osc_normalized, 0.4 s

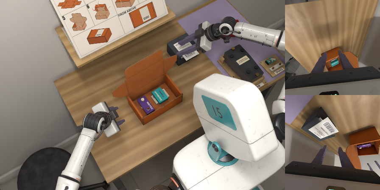R 602 -207 149, 46 54 -71, -76 65 0, 50. L 467 203 133, 31 -41 -86, 94 -1 35, 50. Base. Camera -84 313 1341, 43 -18 -89, -51 -86 -7

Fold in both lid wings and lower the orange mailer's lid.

[0.000, 0.000, 0.000, 0.000, 0.000, 0.000, 0.21, 0.232, 0.153, 0.039, -0.362, 0.146, 0.512, 0.23, 0.000, 0.000, 0.000]
